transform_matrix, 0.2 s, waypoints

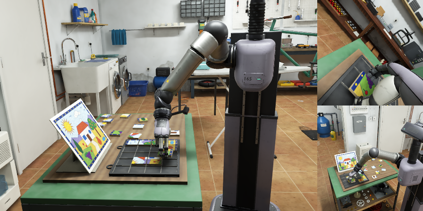R 519 -280 855, 0 0 -100, 98 18 0, 46, tips 13 9 105, 20 67 106, 5 67 105, -8 35 47. Base. Camera 1337 -6 1266, -91 -32 -27, -33 94 -4
matrix: -0.183 0.983 0.005 0.519 0.983 0.183 0.001 -0.280 0.000 0.005 -1.000 0.855; gripper: 0.046; thumb: 0.013 0.009 0.105; index: 0.020 0.067 0.106; middle: 0.005 0.067 0.105; ring: -0.008 0.035 0.047
base: 0.000 0.000 0.000

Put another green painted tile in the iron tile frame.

matrix: -0.247 0.969 0.006 0.530 0.969 0.247 0.007 -0.261 0.005 0.008 -1.000 0.846; gripper: 0.031; thumb: 0.013 0.022 0.104; index: 0.020 0.062 0.105; middle: 0.005 0.061 0.104; ring: -0.008 0.035 0.048
